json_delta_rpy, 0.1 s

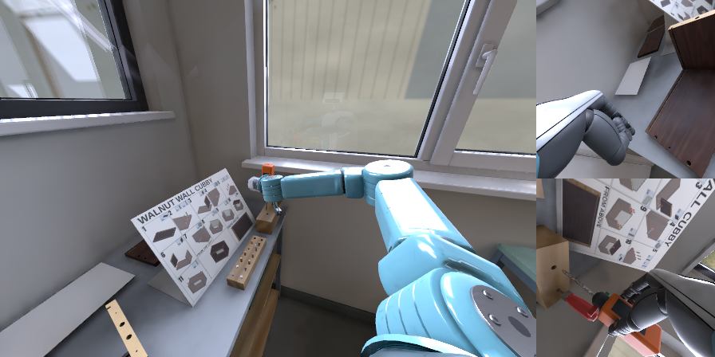R 601 -581 1013, 29 -91 -28, 94 32 -7, 38, tips 12 16 128, 22 70 129, 3 68 132. L 468 227 939, 0 0 -100, -97 26 0, 0, tips 21 -44 80, 18 -46 124, 6 -43 74. Base. Head -50 23. Camera 158 -71 1324, 59 -70 -40, -77 -64 0

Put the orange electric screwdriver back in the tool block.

{"right": {"position": {"x": -0.1, "y": -0.2, "z": -1.6}, "grip": 0.24}}
